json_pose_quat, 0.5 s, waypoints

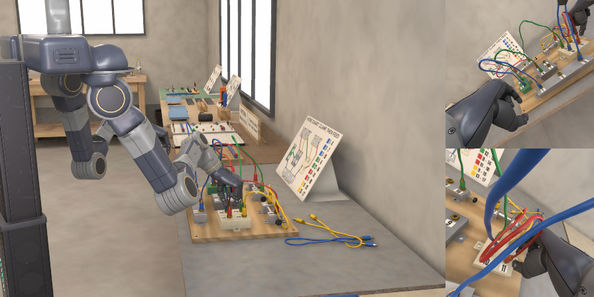R 520 -68 955, 3 7 -100, 86 -52 -1, 6, tips 14 31 124, 16 59 125, 7 44 66, -10 42 59, -22 40 53. L 460 329 1042, 13 -6 -99, -90 42 -14, 14, tips 15 -27 124, 15 -68 126, 7 -44 74, -10 -41 65, -21 -39 59. Base. Camera -308 -1340 1524, 52 82 -25, 85 -53 -1
{"right": {"position": [0.520, -0.068, 0.955], "rotation": [0.022, -0.870, -0.492, -0.029], "gripper": 0.006, "thumb": [0.014, 0.031, 0.124], "index": [0.016, 0.059, 0.125], "middle": [0.007, 0.044, 0.066], "ring": [-0.010, 0.042, 0.059], "little": [-0.022, 0.040, 0.053]}, "left": {"position": [0.460, 0.329, 1.042], "rotation": [0.037, -0.536, 0.841, -0.060], "gripper": 0.014, "thumb": [0.015, -0.027, 0.124], "index": [0.015, -0.068, 0.126], "middle": [0.007, -0.044, 0.074], "ring": [-0.010, -0.041, 0.065], "little": [-0.021, -0.039, 0.059]}, "base": [0.000, 0.000, 0.000]}

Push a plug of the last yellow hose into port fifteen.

{"right": {"position": [0.495, -0.088, 1.015], "rotation": [0.031, -0.848, -0.527, -0.052], "gripper": 0.014, "thumb": [0.015, 0.027, 0.124], "index": [0.016, 0.067, 0.125], "middle": [0.006, 0.045, 0.071], "ring": [-0.009, 0.041, 0.065], "little": [-0.021, 0.038, 0.058]}, "left": {"position": [0.460, 0.329, 1.067], "thumb": [0.015, -0.026, 0.124], "ring": [-0.010, -0.041, 0.066], "little": [-0.021, -0.039, 0.060]}, "base": [0.001, 0.000, 0.000]}
